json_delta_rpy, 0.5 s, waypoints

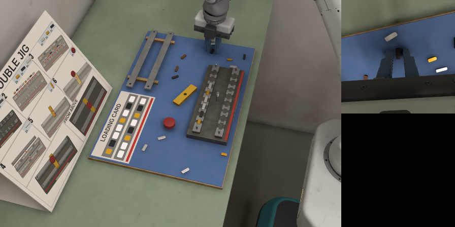R 520 -283 26, 1 0 -100, -100 7 -1, 18. Camera 269 738 991, 23 -59 -77, -94 -33 -3

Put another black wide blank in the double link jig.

{"arm": {"position": {"x": 0.2, "y": 0.0, "z": 0.2}, "grip": 0.00}}
